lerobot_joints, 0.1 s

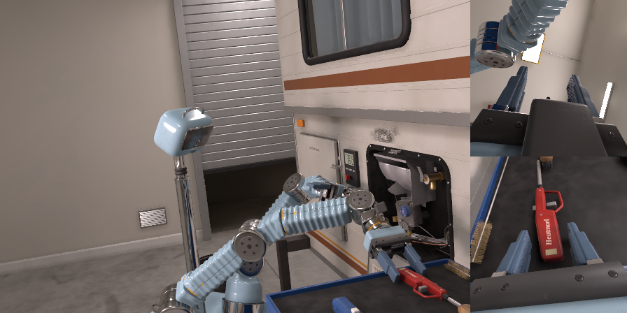R joints -32 53 -20 37 -59 71 -111, 752 -169 868, 63 -62 -48, -70 -72 0, 55. L joints 49 31 75 97 59 74 3, 424 47 976, -28 -92 26, 24 20 95, 62. Torso joints 236. Camera 1019 -1194 1320, -56 82 -14, 83 55 -11
{"right_j1.pos": -32.0, "right_j2.pos": 52.8, "right_j3.pos": -19.7, "right_j4.pos": 37.1, "right_j5.pos": -59.4, "right_j6.pos": 70.9, "right_j7.pos": -111.4, "right_grip.pos": 59, "left_j1.pos": 48.7, "left_j2.pos": 30.5, "left_j3.pos": 75.1, "left_j4.pos": 97.1, "left_j5.pos": 59.3, "left_j6.pos": 73.9, "left_j7.pos": 2.7, "left_grip.pos": 66, "t1.pos": 235.7}

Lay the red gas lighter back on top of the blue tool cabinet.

{"right_j1.pos": -32.0, "right_j2.pos": 52.9, "right_j3.pos": -19.7, "right_j4.pos": 36.8, "right_j5.pos": -59.4, "right_j6.pos": 71.0, "right_j7.pos": -111.5, "right_grip.pos": 59, "left_j1.pos": 48.7, "left_j2.pos": 30.5, "left_j3.pos": 75.1, "left_j4.pos": 97.1, "left_j5.pos": 59.3, "left_j6.pos": 73.9, "left_j7.pos": 2.6, "left_grip.pos": 66, "t1.pos": 235.8}
